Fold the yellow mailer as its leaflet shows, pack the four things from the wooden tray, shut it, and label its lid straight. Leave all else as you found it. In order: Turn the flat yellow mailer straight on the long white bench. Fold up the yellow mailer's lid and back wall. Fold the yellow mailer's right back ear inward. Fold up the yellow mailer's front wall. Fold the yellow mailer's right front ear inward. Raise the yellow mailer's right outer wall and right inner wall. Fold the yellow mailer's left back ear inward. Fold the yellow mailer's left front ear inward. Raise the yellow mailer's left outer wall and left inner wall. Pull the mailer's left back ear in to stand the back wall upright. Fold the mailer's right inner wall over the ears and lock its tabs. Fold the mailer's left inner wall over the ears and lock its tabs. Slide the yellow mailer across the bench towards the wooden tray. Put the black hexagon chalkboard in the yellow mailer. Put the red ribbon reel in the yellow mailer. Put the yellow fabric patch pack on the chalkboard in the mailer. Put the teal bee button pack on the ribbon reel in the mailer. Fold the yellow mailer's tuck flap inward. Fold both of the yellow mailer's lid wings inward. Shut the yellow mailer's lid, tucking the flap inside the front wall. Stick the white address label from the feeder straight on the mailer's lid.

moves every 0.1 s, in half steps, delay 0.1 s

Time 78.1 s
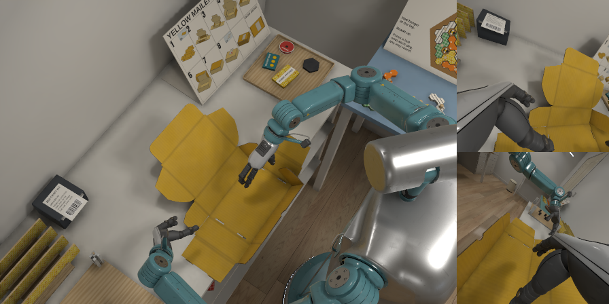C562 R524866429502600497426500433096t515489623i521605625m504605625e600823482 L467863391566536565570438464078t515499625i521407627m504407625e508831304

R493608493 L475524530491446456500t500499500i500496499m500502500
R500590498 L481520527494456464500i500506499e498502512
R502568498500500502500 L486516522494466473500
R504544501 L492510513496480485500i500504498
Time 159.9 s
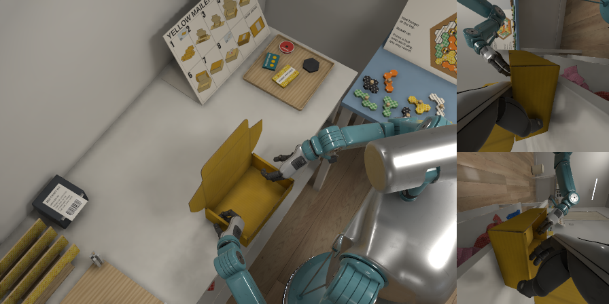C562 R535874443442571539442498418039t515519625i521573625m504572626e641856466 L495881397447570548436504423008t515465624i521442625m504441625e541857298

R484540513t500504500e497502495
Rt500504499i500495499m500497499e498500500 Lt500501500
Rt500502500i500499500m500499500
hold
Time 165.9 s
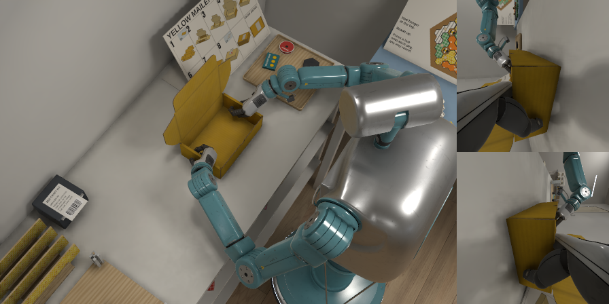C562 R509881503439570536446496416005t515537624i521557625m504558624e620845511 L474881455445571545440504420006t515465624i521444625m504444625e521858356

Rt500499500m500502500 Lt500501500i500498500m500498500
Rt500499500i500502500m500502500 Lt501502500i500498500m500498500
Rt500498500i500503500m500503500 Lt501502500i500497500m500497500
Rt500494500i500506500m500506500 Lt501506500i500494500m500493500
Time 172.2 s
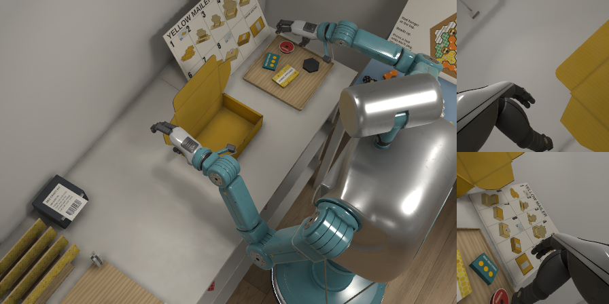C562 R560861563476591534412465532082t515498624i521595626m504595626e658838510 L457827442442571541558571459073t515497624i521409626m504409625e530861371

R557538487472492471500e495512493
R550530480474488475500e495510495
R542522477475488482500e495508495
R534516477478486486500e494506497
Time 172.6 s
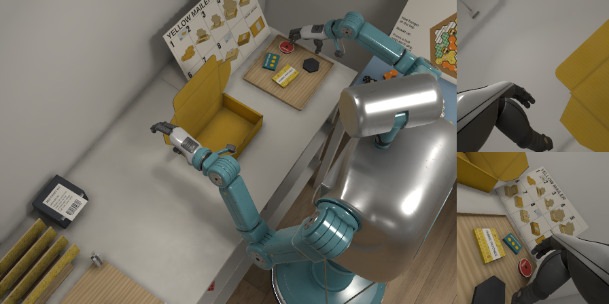C562 R573869559493599514405489530082t515498624i521595626m504595626e657840509 L457827442442571541558571459073t515497624i521409626m504409625e530861371

R528510478482486489500e496504497
R521506481487488492500e496504497
R515504486491492494500e498504498
R508502491494496497500
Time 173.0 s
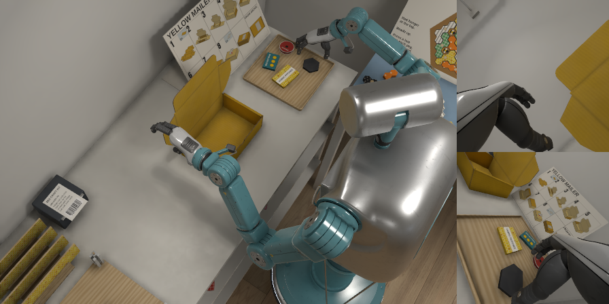C562 R578871554499600502402499522082t515498624i521595626m504595626e657841508 L457827442442571541558571459073t515497624i521409626m504409625e530861371

hold
R502500500498500500500
hold
R500500500
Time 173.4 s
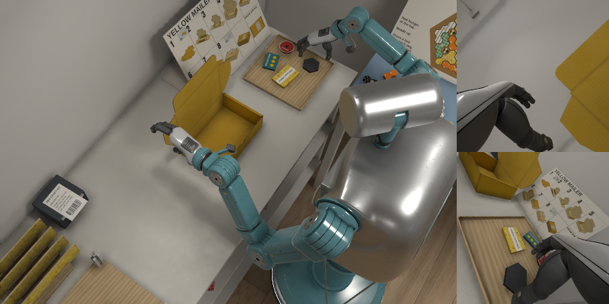C562 R579871553500600500402500520082t515498624i521595626m504595626e657841508 L457827442442571540558571459073t515497624i521409626m504409625e530861371

hold
R500506500
R500520502
R501538504
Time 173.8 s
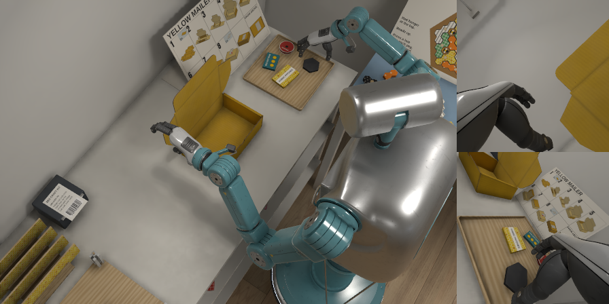C562 R579872554500600500402500521082t515498624i521595626m504595626e657841508 L457827442442571540558571459073t515497624i521409626m504409625e530861371

R501550504
R502552502
R500544500
R500530500t500504500i500497500m500496500
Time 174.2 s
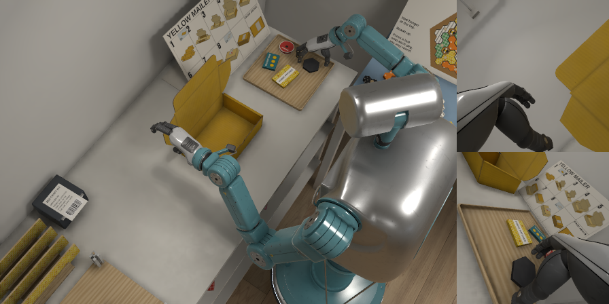C562 R579882554500600499402500521082t515498624i521595626m504595626e656844506 L457827442442571540558571459073t515497624i521409626m504409625e530861371

R500516500t500509500i500491500m500490500
Rt500511500i500489500m500488500
Rt500511500i500490500m500488500
Rt500510500i500490500m500488500
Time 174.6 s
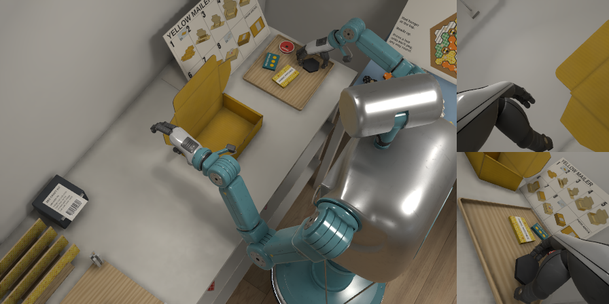C562 R579885554500600500402500521061t515509625i521584626m504584625e656845505 L457827442442571541558571459073t515497624i521409626m504409625e530861371

Rt500510500i500489500m500489500
Rt500499500i500500499m501500500
Rt501505499i500499499m500500499
Rt501512499i500497499m500499499
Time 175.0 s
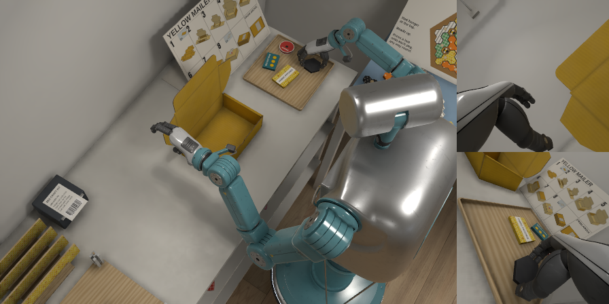C562 R579885554500600500402500521056t515510625i521581625m504581625e656845505 L457827442442571540558571459073t515497624i521409626m504409625e530861371

Rt501514499i500494500m500497500
R500488500t500512499i500493500m500496500
R500456500t500513498i500490499m500493499
R496418497
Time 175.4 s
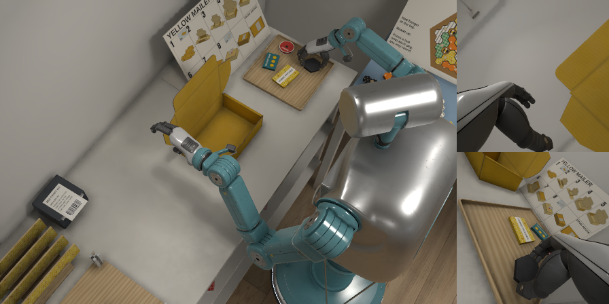C562 R579881554500600500402500521053t515513624i521581625m504581626e656844506 L457827442442571540558571459073t515497624i521409626m504409625e530861371

R488390490
R470390473500498500500
R441418441500492500500e467486529
R417454417500488500500e448504520
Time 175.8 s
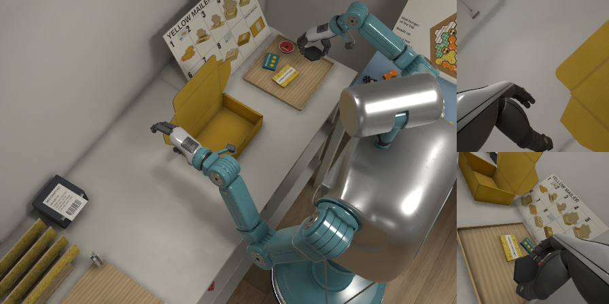C562 R573860548500600500402500518053t515512624i521580625m504580625e654838512 L457827442442571540558571459073t515497624i521409626m504409625e530861371

R405482405500488500500e435516511
R401498402498488502500e426524506
R399504400498486502500e415528498
R399504400500486502500e408526491
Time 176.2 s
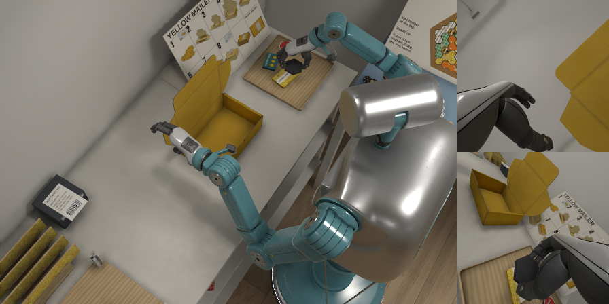C562 R552858527501600500400501509053t515512624i521580625m504580625e638843514 L457827442442571540558571459073t515497624i521409626m504409625e530861371

R399502400500488502500e403524484
R401502400500488500500e398522477
R401504402500488500500
R401504402500488502500
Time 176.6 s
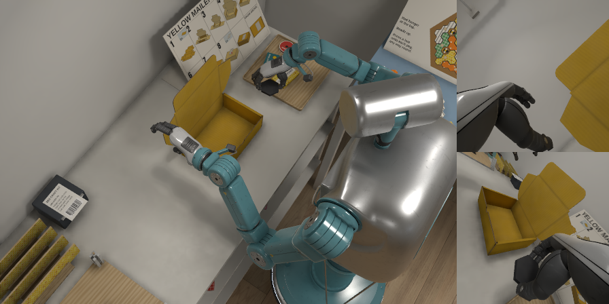C562 R531859506501600500400501500053t515512624i522580625m504580625e616847509 L457827442442571540558571459073t515497624i521409626m504409625e530861371

R401504400500488502500
R401502400500488502500
R401504402500488502500
R403504402500488502500e411474465
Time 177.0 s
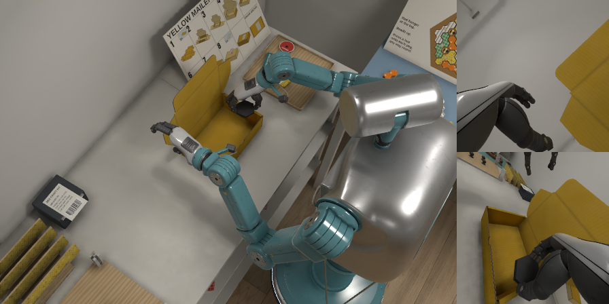C562 R510860485501600500400501491053t515512624i522580625m504580625e595846500 L457827442442571540558571459073t515497624i521409626m504409625e530861371

R408504407500488502500e420456482
R418502421500490502500t501515499e429458478
R434502436498492502500
R453502454498494502500
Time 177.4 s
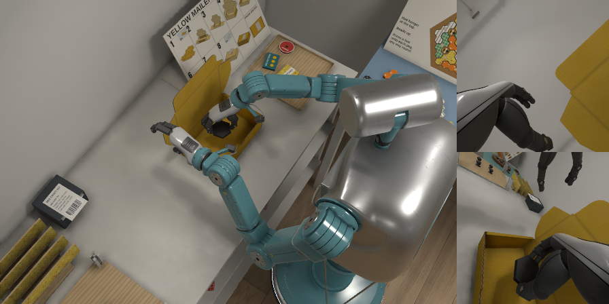C562 R494860469501600501401501485053t515512624i522580625m504580625e582839496 L457827442442571540558571459073t515497624i521409626m504409625e530861371

R477502478
R495502495
hold
hold
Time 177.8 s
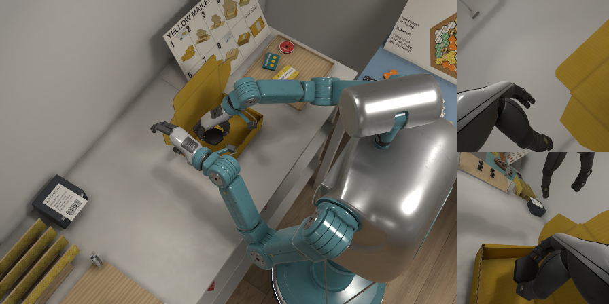C562 R490860464500600500402500483053t515512624i522580625m504580625e577837491 L457827442442571540558571459073t515497624i521409626m504409625e530861371

R500522502
R500544502
R500566500
R500576500
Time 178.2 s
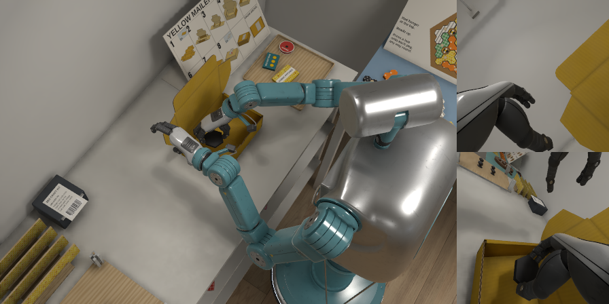C562 R490869464500600500401500483053t515512624i522580625m504580625e579840490 L457827442442571540558571459073t515497624i521409626m504409625e530861371

R500576500
R500566500
R500548500
R500534500t501511499i499494499m500496499
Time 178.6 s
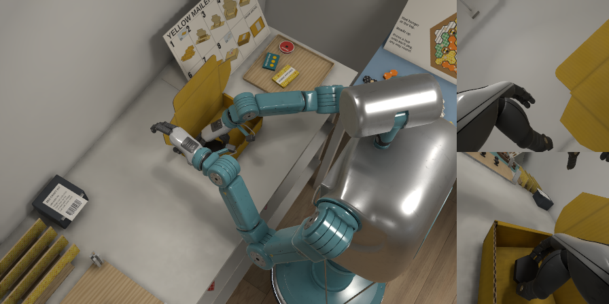C562 R490883464500600500402500483053t515512624i522580625m504580625e582845488 L457827442442571540558571459073t515497624i521409626m504409625e530861371

R500518500t500504500i500498500m500499500
Rt500499500i500501500m500501500
Rt500499500i500501500m500501500
Rt500498500i500502500m500502500
Rt500498500i500502500m500503500
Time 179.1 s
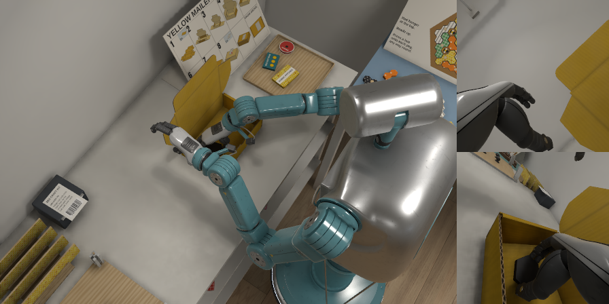C562 R490885464500600500401500483058t515509624i521583625m504583625e583845487 L457827442442571540558571459073t515497624i521409626m504409625e530861371

Rt500495500i500505500m500506500
Rt500493500i500508500m500509500
Rt500495500m500507500
hold
R500494500
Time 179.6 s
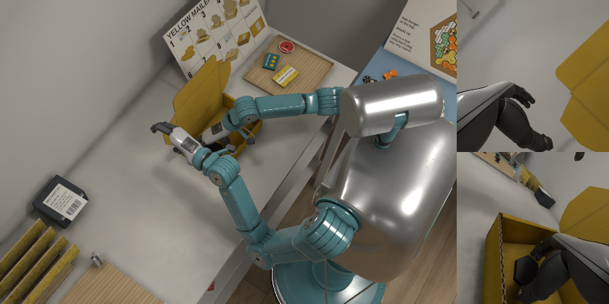C562 R490885464500600500401500483072t515503624i521590625m504591625e583845487 L457827442442571540558571459073t515497624i521409626m504409625e530861371

R500466500
R500432500m500499500
R502398502
R508382512
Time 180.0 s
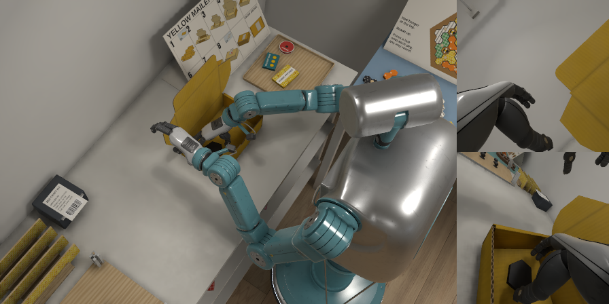C562 R490875464500600500401500483073t515503624i521590625m504591625e582844489 L457827442442571541558571459073t515497624i521409626m504409625e530861371

R531408546500506498500
R557448583500512498500
R575478606500512500500
R580494615500512500500
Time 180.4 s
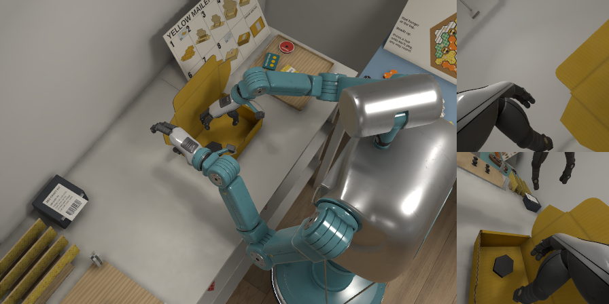C562 R500858479499600500401499489072t515503624i521590625m504590625e587840500 L457827442442571541558571459073t515497624i521409626m504409625e530861371

R580502617500514498500e589502564
R582502615500514498500
R582502615500514498500
R580502615500514498500
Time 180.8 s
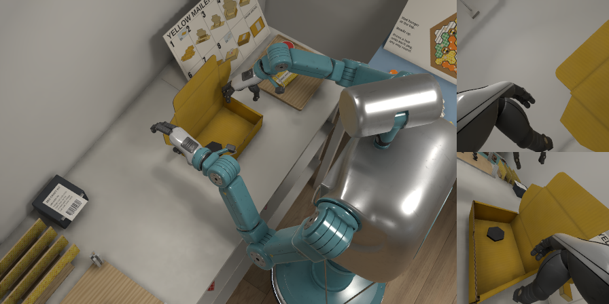C562 R517858504500600500400500499072t515503624i521590625m504590625e606840512 L457827442442571541558571459073t515497624i521409626m504409625e530861371

R576502616500512500500
R574502616498512500500t500501500
R573504620500514498500
R571506622500514498500
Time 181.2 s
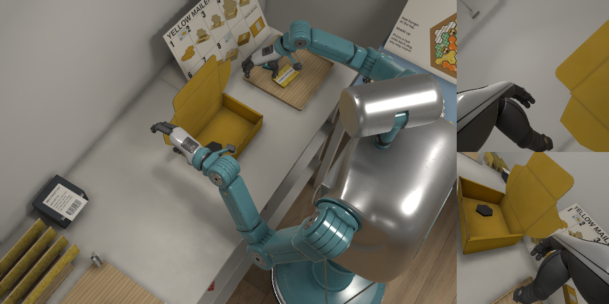C562 R533859529500600500400500508072t515503624i521590625m504590625e623836519 L457827442442571541558571459073t515497624i521409626m504409625e530861371

R569508621500514500500
R567506621500514500500
R567506621500514498500
R565508619502514498500
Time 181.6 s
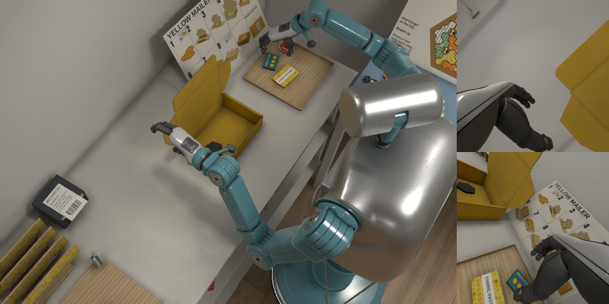C562 R547860554500600499402500518072t515504624i521590625m504590625e633831523 L457827442442571541558571459073t515497624i521409626m504409625e530861371

R561518610502512500500
R551532592500510500500
R531548556
R511554520
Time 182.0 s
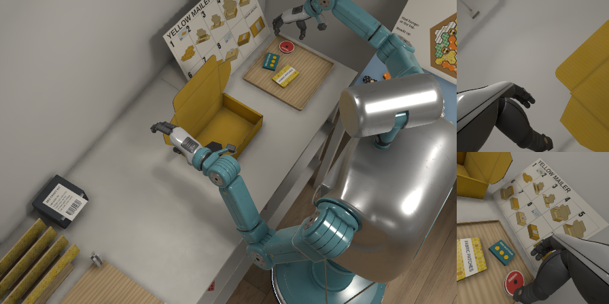C562 R558866573500600499403500525072t515504624i521590625m504590625e635829524 L457827442442571540558571459073t515497624i521409626m504409625e530861371

R500538502
hold
hold
R500500498
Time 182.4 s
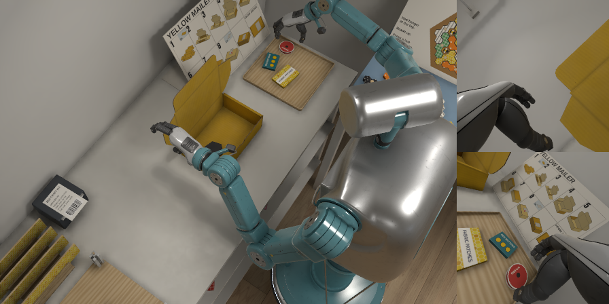C562 R558871574500600499403500525072t515504624i521590625m504590625e634830523 L457827442442571540558571459073t515497624i521409626m504409625e530861371

hold
hold
R500512502502520500500
R499526504500540500500
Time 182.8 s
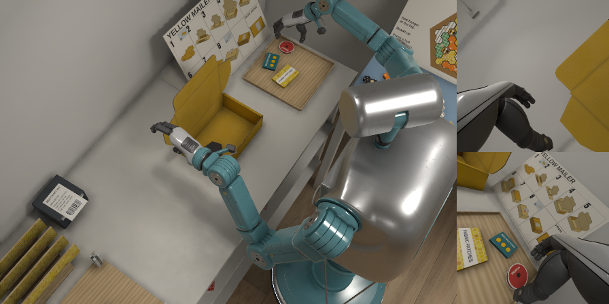C562 R558872574500600500405500530072t515504624i521590625m504590625e635831522 L457827442442571540558571459073t515497624i521409626m504409625e530861371

R499542504500546500500
R497552504500544500500
R498552502500528500500
R500542502t500503500i500496500m500497500
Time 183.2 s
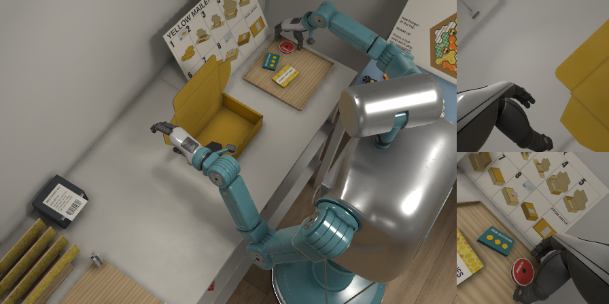C562 R558882575500600500417500556072t515504624i521590625m504590625e636836519 L457827442442571540558571459073t515497624i521409626m504409625e530861371

R500524500t500508500i500490500m500492500
Rt500512500i500487500m500488500
Rt500512500i500487500m500488500
Rt500511500i500495500m500489500
